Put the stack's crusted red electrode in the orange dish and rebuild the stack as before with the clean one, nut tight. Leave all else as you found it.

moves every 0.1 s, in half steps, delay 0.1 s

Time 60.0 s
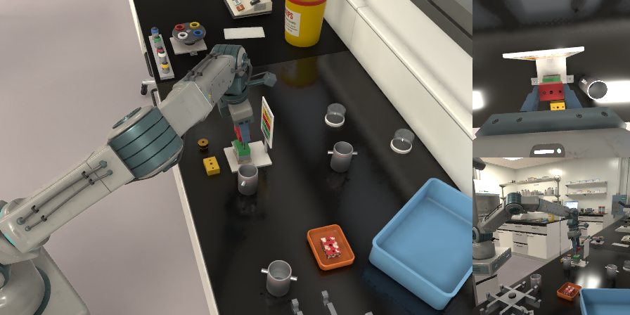C546 R504713472516599505529500404045e463638389

hold
R503504497
R503504497
R503506497
hold
R502508499
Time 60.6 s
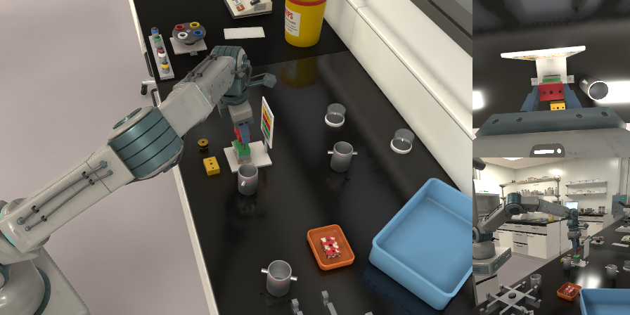C546 R504713473517598506529501404045e463638389

hold
hold
R504508499
R503508497
hold
R500508497
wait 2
R502510499
R500508500
R501508502
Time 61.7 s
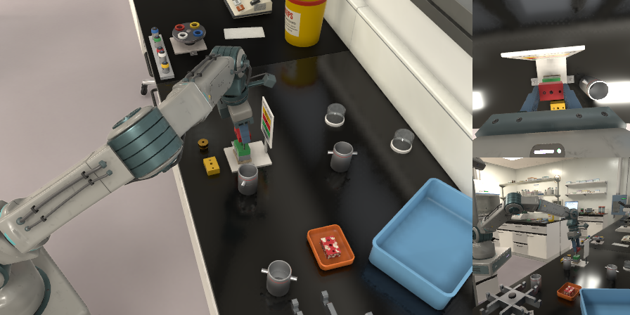C546 R504713473517598506529501404045e463638389

R503508500
hold
R506510500
hold
R506508498
hold
R507508496
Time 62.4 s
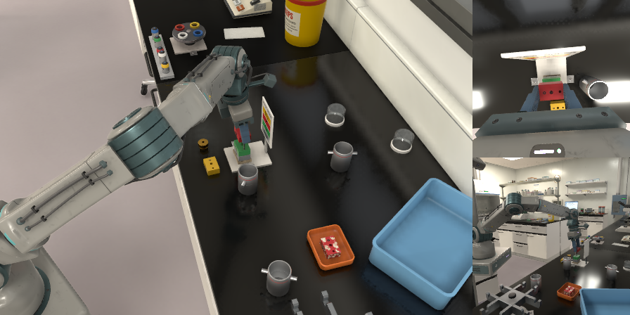C546 R504713473516599506529501404045e463638389

hold
R503508495
hold
R505508493
R502510493
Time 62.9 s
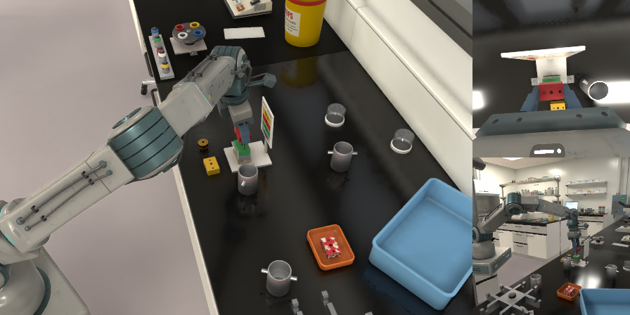C546 R504713473517598506529501404045e463638388

R500508494
R498508494
hold
R499510496
R497510497
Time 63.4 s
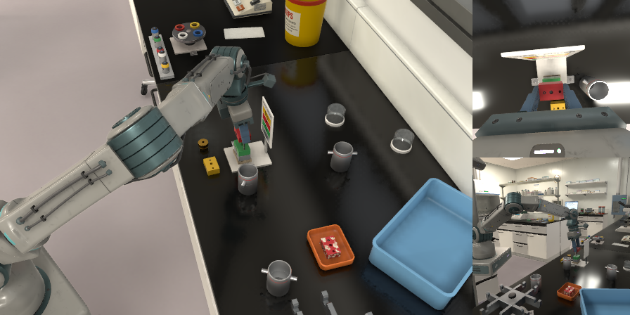C546 R504713473517598506529501404045e463637388

R496508498
hold
R499508498
R500506500
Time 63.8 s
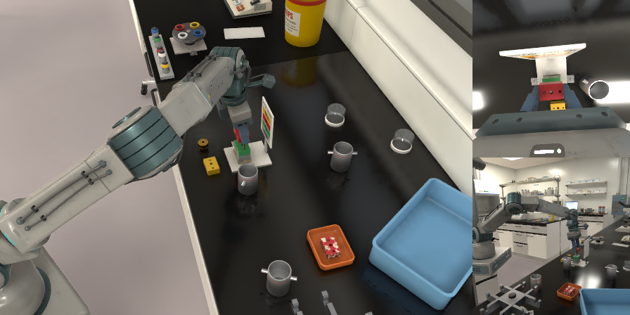C546 R503714472517598506529500404045e463637388

R498504501
R498504501
R500506500
R500508500
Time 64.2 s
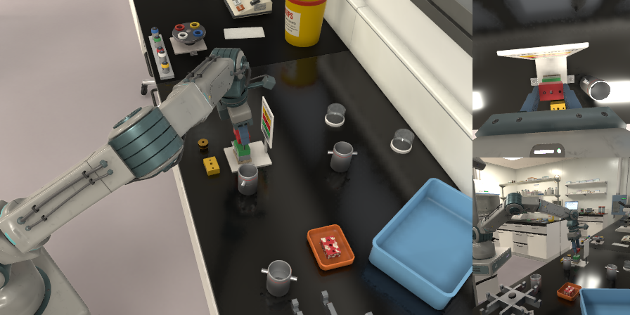C546 R503715473517598505529500404045e463638389

R500508500502500499500
R500508500
R500508500
R500510500
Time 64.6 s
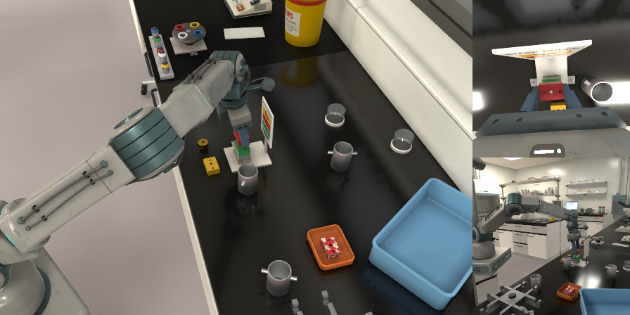C546 R503717473517598506529501404045e463638389

R500510500499500498500
R500508500
R498508501
R500508500502500499500
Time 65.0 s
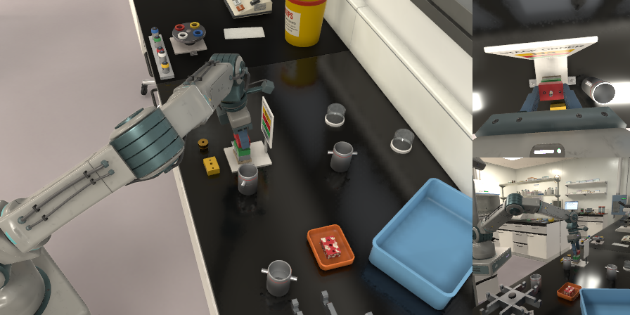C546 R503718473518598505529500404045e463639389

R500510500
R500508500
R500508500
R500508500
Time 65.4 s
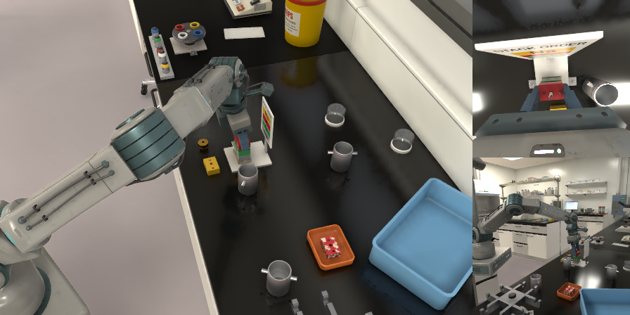C546 R503720473518598506529500404045e464639389

R500510500
R500510500500500497500
R500508500
R501510502
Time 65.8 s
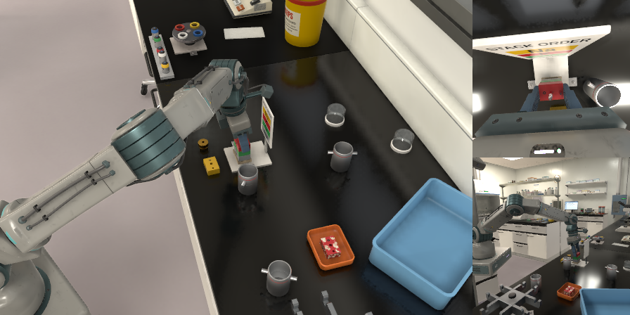C546 R503722473520598506529500404045e464640389

hold
R501512502
R501510502500502500500
R500510500
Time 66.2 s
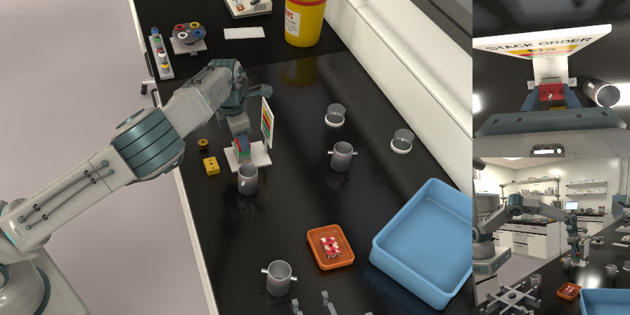C546 R503722472520598505529499404045e464639390

R500508500497500500500
hold
R500500500500500500500
hold
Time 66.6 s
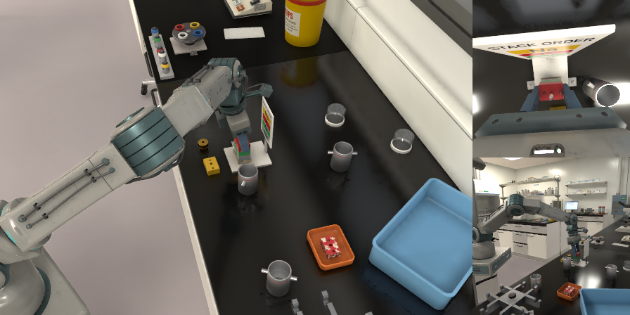C546 R503722473520598503529498404045e463640391

hold
hold
hold
R500502500503500500500
R501504502504500502500
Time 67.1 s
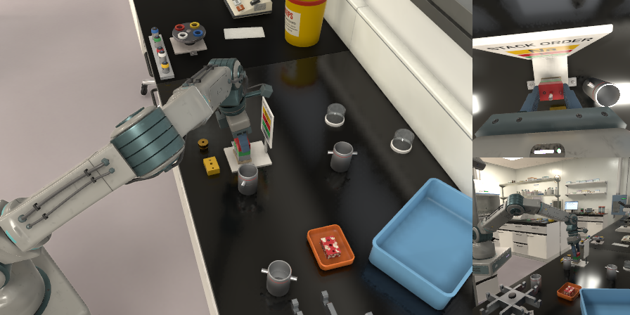C546 R503722473520598504528498404045e463639390

R501506502
R501508502501500502517
hold
R501506502502500499500
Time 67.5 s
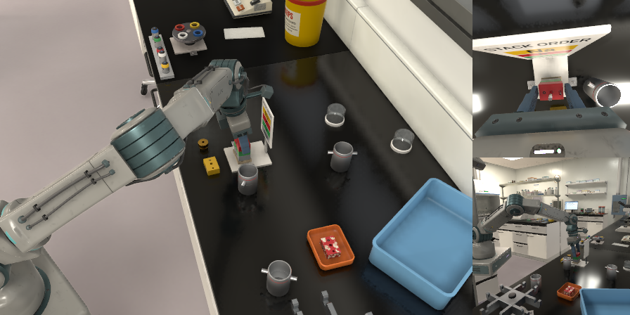C546 R504722473519598505528500404062e464640390

hold
hold
hold
R493472498
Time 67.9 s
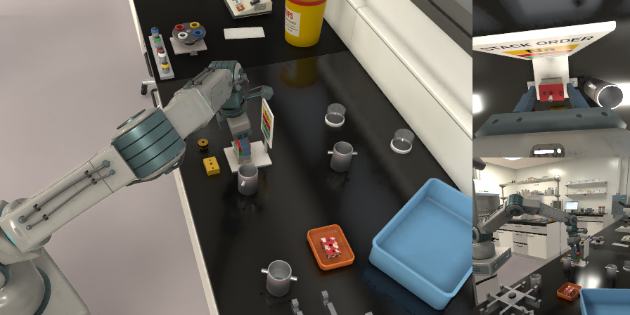C546 R504723473519598506528500404062e464640390

R485448495502500496500
R468438488506500476500
R452454478511500455506e431398467
R439482473516498443500e413392480
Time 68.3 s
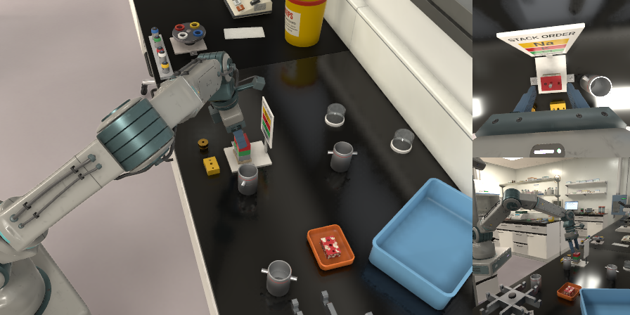C546 R500714471529595508528500404062e460632387

R437510470518498442500e412412506
R445538474516498443500e422442539
R457554479516498446500e454482562
R468558485516498449500e496522568
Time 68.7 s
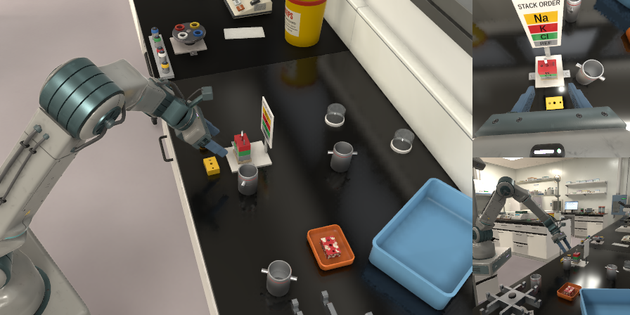C546 R488716466564575520530499405068e443615388

R483556493515500460500
R494546500512500474500
R500526500
R500510500
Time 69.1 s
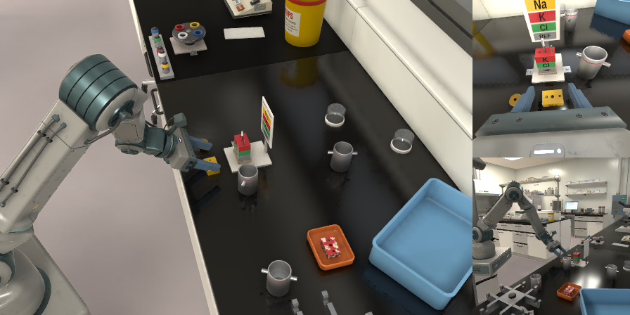C546 R485726465579555526531500405068e445621399

hold
hold
hold
R500510500
R500522500
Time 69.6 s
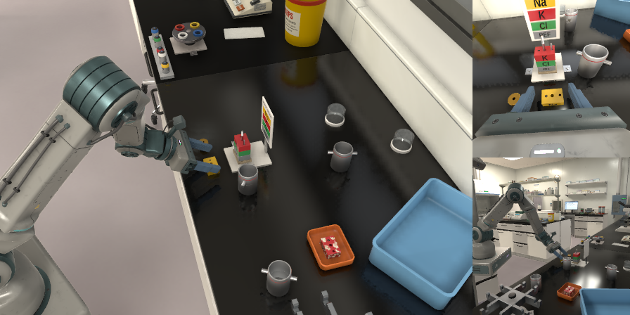C546 R485727465579555526531500405068e446622400

R501530502500498500500
R503524500
R502514499
R500508500
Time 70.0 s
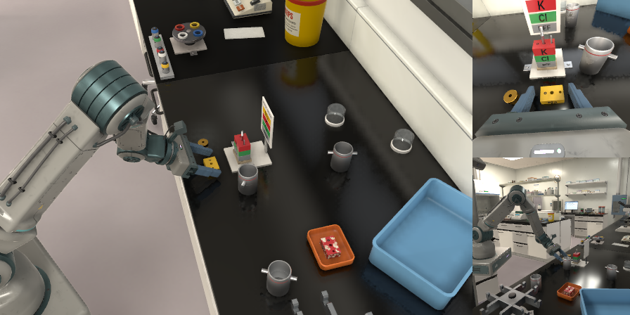C546 R485731465579555527532500405068e449626402

R500502500
hold
R500500497500500500460
R499500498500500500460
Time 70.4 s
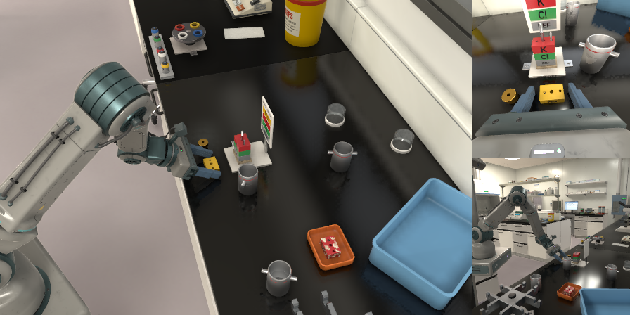C546 R485732465579555527532500405068e449627402

R500500500500500500460
R500500500500500500490
R500500500500500500490
R500500500500500500490
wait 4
R500490500
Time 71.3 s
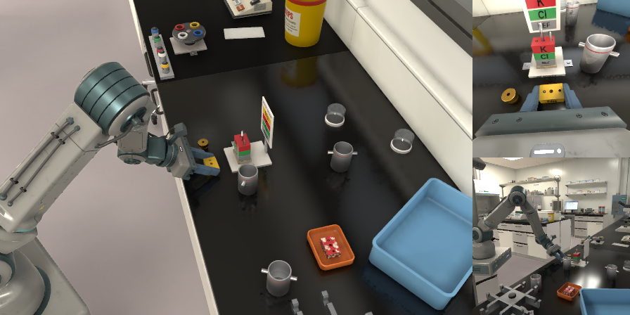C546 R485732465579555527532500405045e449627403

R500474500
R504444502500502500500
R510418505e460444463
R519400510e452438457
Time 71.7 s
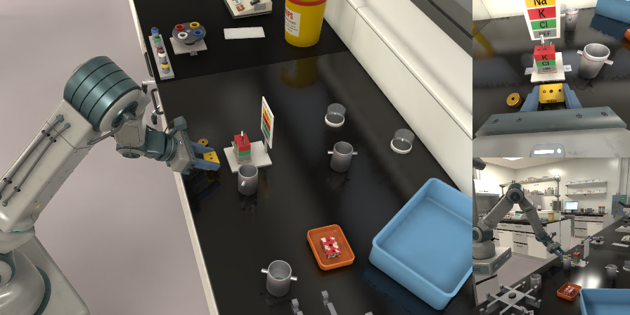C546 R486725465579555526532500405045e446623401

R533398513500502500500e453444459
R550406523
R563422530500502500500
R573452532502502499500
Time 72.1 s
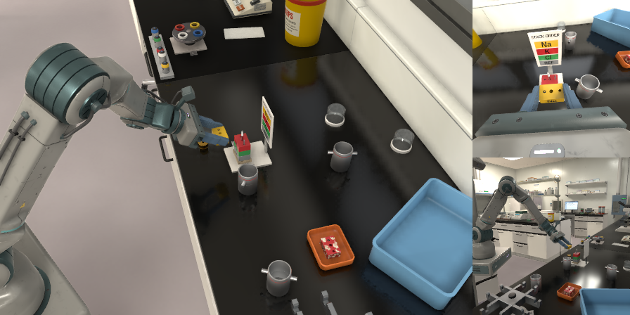C546 R493706468580555525530500405045e437612393

R572482530502502499500
R548514522
R523528511
R505524503500500500500
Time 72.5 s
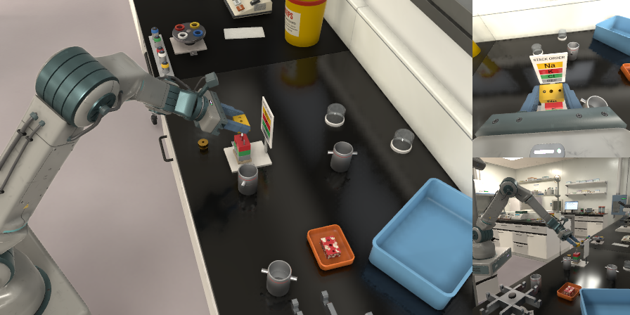C546 R505704473580555524529500404045e440614394

hold
hold
hold
R499500498
hold
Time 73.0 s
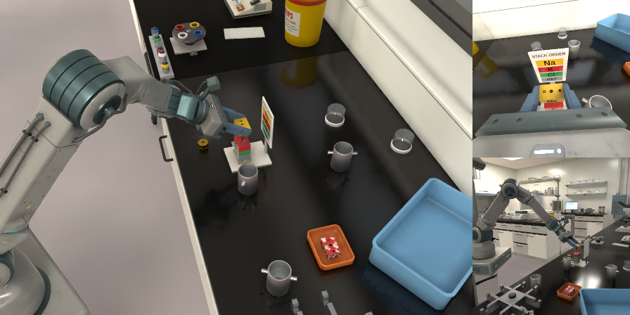C546 R505706473580555524529500404045e442616395

R502502499
R502506499
R502508499
R500508500
R500508500
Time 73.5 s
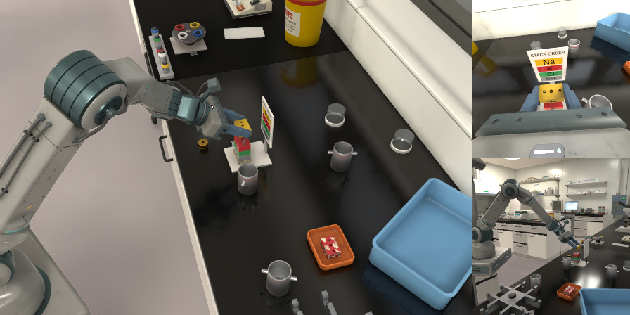C546 R506707473580555524529500404045e442617395

R500510500
hold
hold
hold
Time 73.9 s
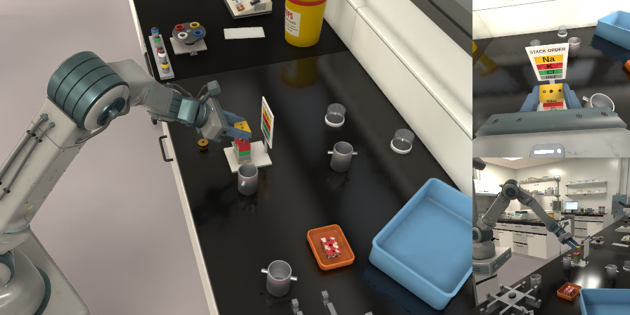C546 R506709473580555524529500404045e443618396

hold
R502510499e511508498
R500520500
R500530500
R500530500
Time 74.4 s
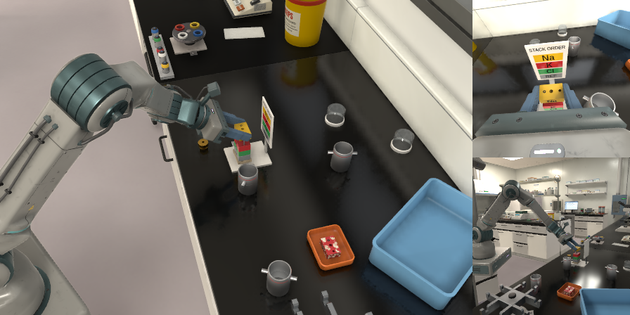C546 R506710473580555524529500404045e445619396

R502530499
R502534499
R502536499
R502536499498500507517
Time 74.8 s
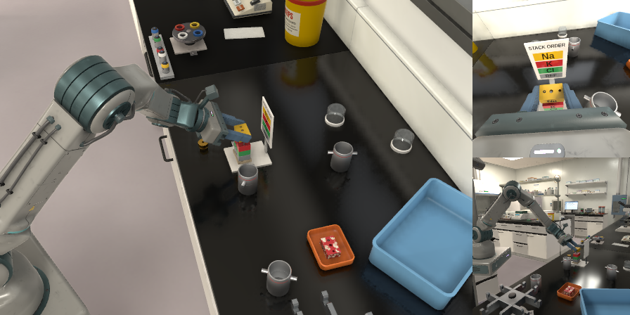C546 R505711473582552525529500404045e445620397

hold
hold
R501502502
hold
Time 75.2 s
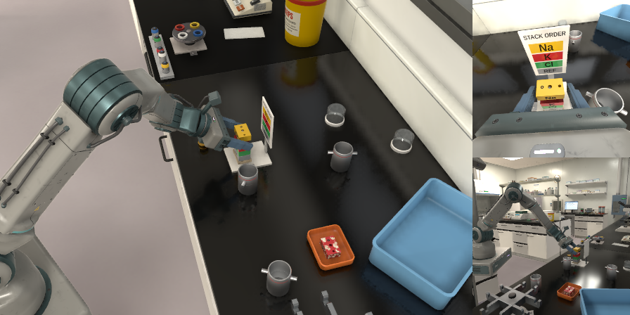C546 R506716473580554525529501404062e447622398

hold
hold
hold
R500490500497500500492
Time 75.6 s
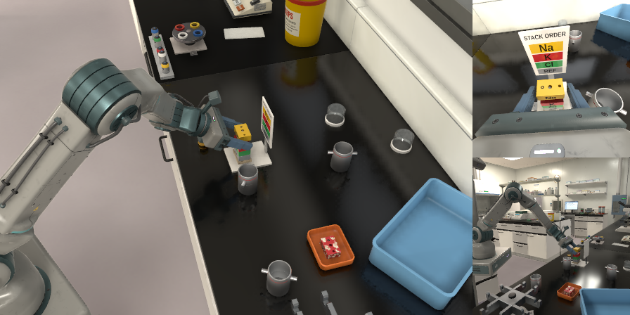C546 R506715473580555525529501404062e447622398

R498482501
R497476503
R497480500
R500486500
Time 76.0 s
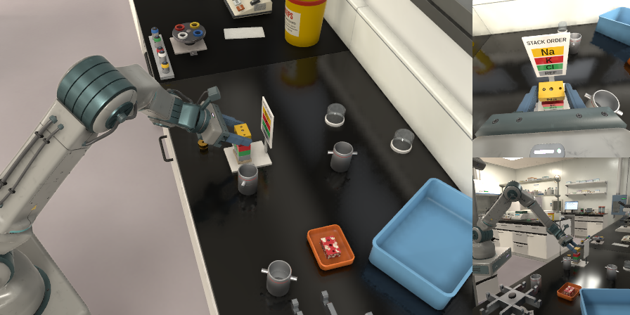C546 R505713473580555524529499404054e445620397

R500492500
hold
hold
R500500500499502498460
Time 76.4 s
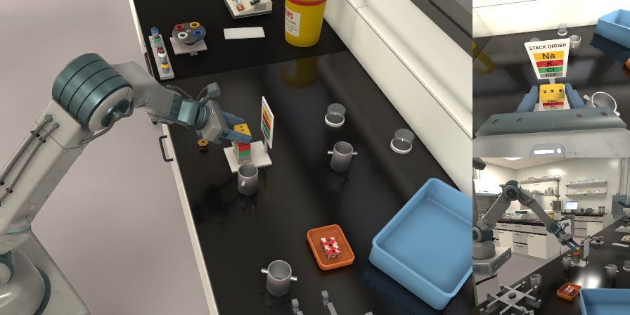C546 R505711474580555524529499404054e444619397

R500500500499502498460
R500502500500500500460
R500500500501500502490
R500500500500500500490
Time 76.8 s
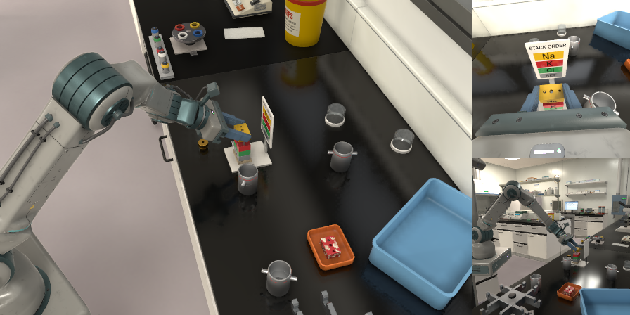C546 R505710474581554523528499404045e444619397

R500500500500500500490
hold
hold
hold
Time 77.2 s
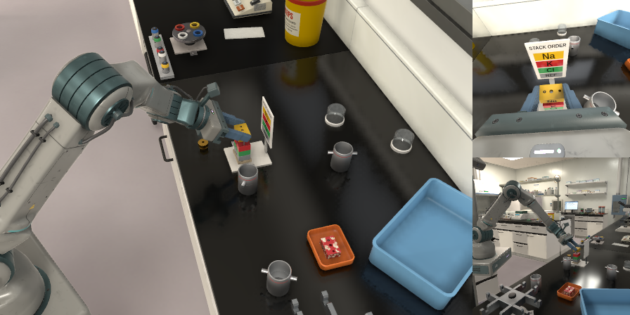C546 R505710474580555523528499404045e444619397

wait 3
R500504500
R500508500
R500512500
R500516500
R500502500
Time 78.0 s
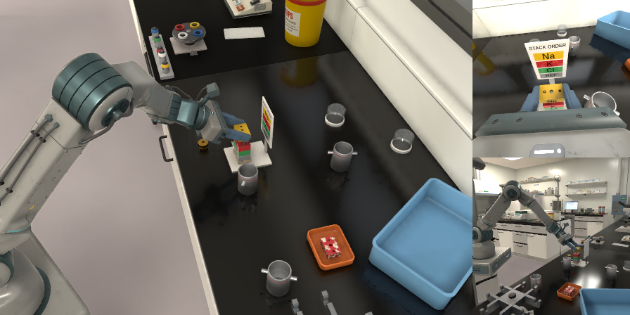C546 R505710474581554523528499404045e444619397

hold
hold
hold
hold
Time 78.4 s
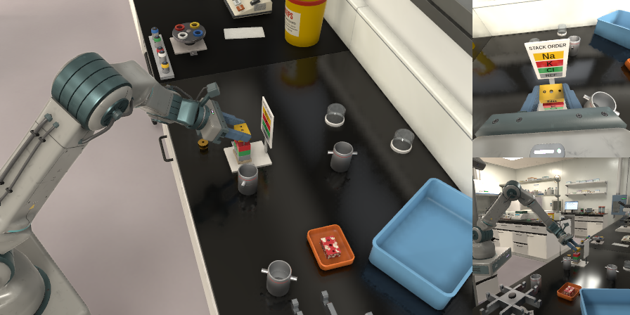C546 R505710473581554523528499404045e444619397

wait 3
R499502498
hold
hold
R499504498
R499508498
R499512498
R499518498
R500500500498500501500
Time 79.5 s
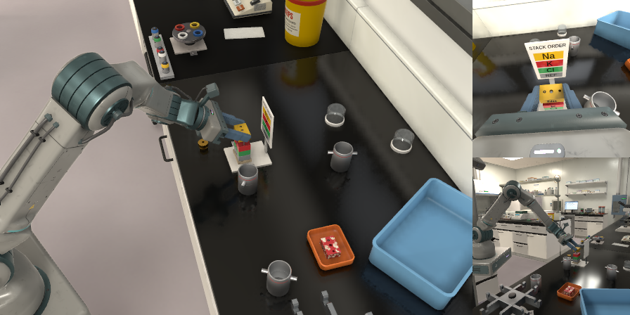C546 R505710473581554524528499404045e444619397

hold
hold
hold
hold
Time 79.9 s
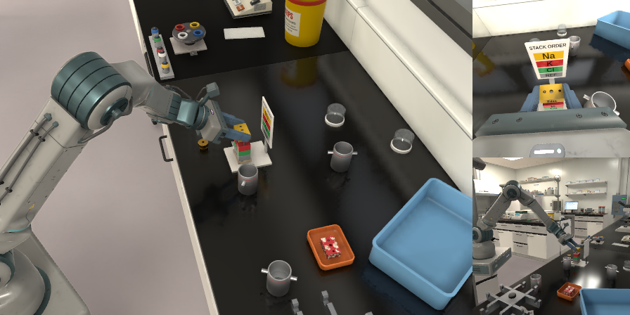C546 R505710473581554523528499404045e444619397

hold
hold
R502502499
hold
hold
R502502496
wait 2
R502502499
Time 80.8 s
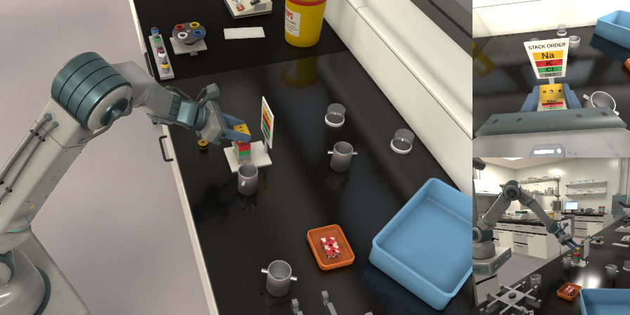C546 R505711473581554523529499404045e444619397

R502506499
R500508500
R500510500
R500512500
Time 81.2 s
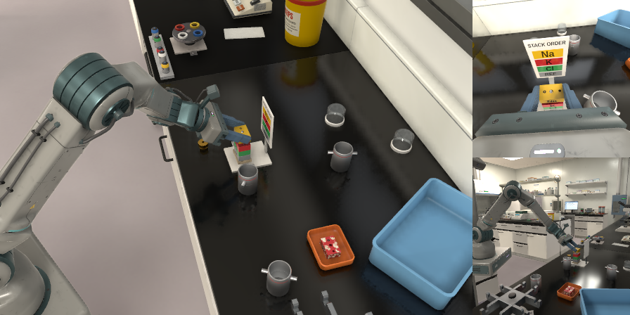C546 R505712473581554523529499404045e444619398

R500512500
R500512500
R500510500
hold
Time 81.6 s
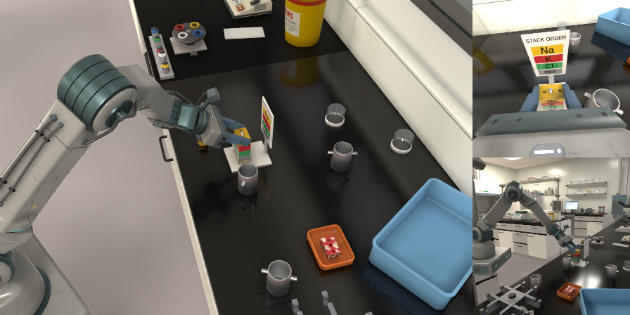C546 R505714473581554523528499404045e445621398

hold
R500502500500500503517
hold
R500500500500500500500
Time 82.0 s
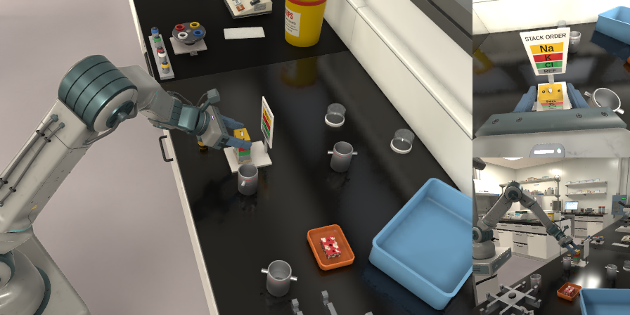C546 R505715473580555523528499404062e446621399

hold
hold
hold
R478486493
R455474489498498504500
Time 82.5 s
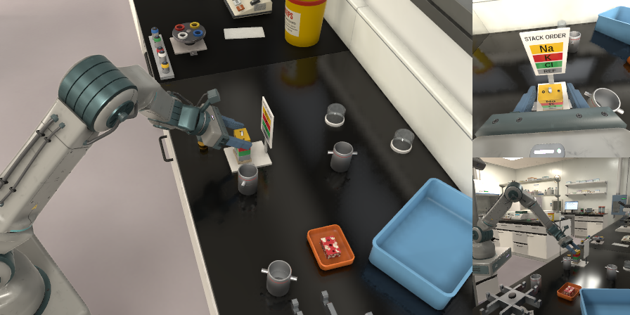C546 R505715473581555523528499404062e446621399

R439476498486494520500
R438496512473488539500e478476487
R439514527467482553500e502498490
R440524532466478559490e532524494
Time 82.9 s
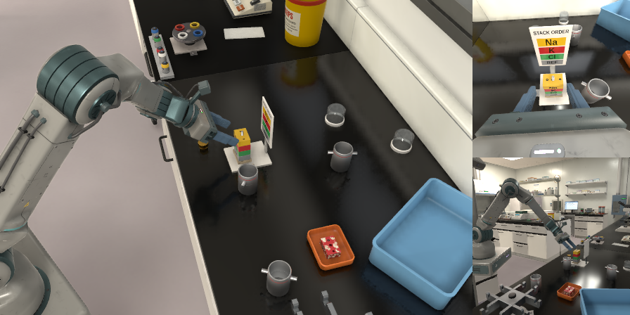C546 R495712473572566520532494405062e440615396

R443530535468476560500e554548501
R444534533470474563500e570570507
R447538531472472565500e577588515
R453542525476472564500
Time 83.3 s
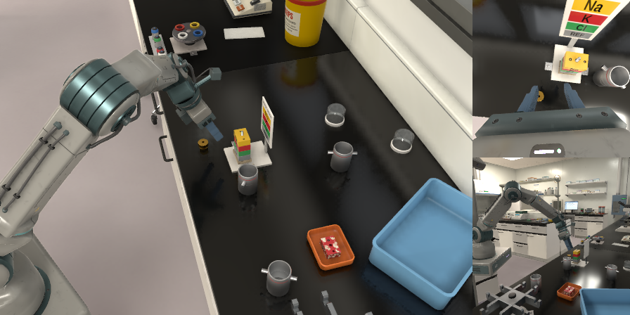C546 R484717479537592510549490413052e449623396

R465544518483478550500
R478542509491486532500
R489526502495492515500
hold
